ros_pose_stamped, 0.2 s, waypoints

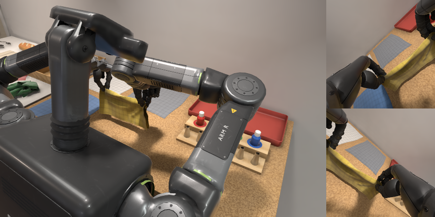R 442 102 941, 5 0 -100, 99 10 5, 0, tips 20 42 123, 23 56 126, 5 46 125, -10 43 56, -22 42 51. L 444 297 940, 4 0 -100, -99 11 -4, 0, tips 15 -41 123, 25 -51 126, 6 -54 124, -10 -43 56, -22 -41 51. Base. Camera -100 -305 1380, 71 43 -56, 54 -84 3
right_pose: {position: {x: 0.4416, y: 0.1021, z: 0.9406}, orientation: {x: 0.669, y: 0.743, z: 0.017, w: 0.016}}
right_gripper: {position: 0.0000}
right_thumb: {thumb_x: 0.0197, thumb_y: 0.0416, thumb_z: 0.1228}
right_index: {index_x: 0.0234, index_y: 0.0562, index_z: 0.1256}
right_middle: {middle_x: 0.0054, middle_y: 0.0464, middle_z: 0.1250}
right_ring: {ring_x: -0.0103, ring_y: 0.0431, ring_z: 0.0560}
right_little: {little_x: -0.0221, little_y: 0.0421, little_z: 0.0512}
left_pose: {position: {x: 0.4438, y: 0.2972, z: 0.9401}, orientation: {x: -0.666, y: 0.745, z: -0.015, w: 0.014}}
left_gripper: {position: 0.0000}
left_thumb: {thumb_x: 0.0147, thumb_y: -0.0412, thumb_z: 0.1233}
left_index: {index_x: 0.0252, index_y: -0.0506, index_z: 0.1259}
left_middle: {middle_x: 0.0057, middle_y: -0.0536, middle_z: 0.1243}
left_ring: {ring_x: -0.0099, ring_y: -0.0427, ring_z: 0.0561}
left_little: {little_x: -0.0217, little_y: -0.0414, little_z: 0.0512}
base: {forward: 0.0000, left: 0.0000, turn_left: 0.000}

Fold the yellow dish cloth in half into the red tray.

right_pose: {position: {x: 0.4633, y: 0.1021, z: 0.9587}, orientation: {x: 0.669, y: 0.743, z: 0.023, w: 0.019}}
right_thumb: {thumb_x: 0.0165, thumb_y: 0.0504, thumb_z: 0.1199}
right_index: {index_x: 0.0221, index_y: 0.0493, index_z: 0.1232}
right_middle: {middle_x: 0.0052, middle_y: 0.0410, middle_z: 0.1219}
right_ring: {ring_x: -0.0107, ring_y: 0.0427, ring_z: 0.0556}
right_little: {little_x: -0.0215, little_y: 0.0413, little_z: 0.0514}
left_pose: {position: {x: 0.4649, y: 0.2970, z: 0.9578}, orientation: {x: -0.666, y: 0.745, z: -0.022, w: 0.021}}
left_thumb: {thumb_x: 0.0160, thumb_y: -0.0510, thumb_z: 0.1191}
left_index: {index_x: 0.0211, index_y: -0.0401, index_z: 0.1217}
left_middle: {middle_x: 0.0055, middle_y: -0.0493, middle_z: 0.1222}
left_ring: {ring_x: -0.0100, ring_y: -0.0430, ring_z: 0.0558}
left_little: {little_x: -0.0212, little_y: -0.0407, little_z: 0.0514}
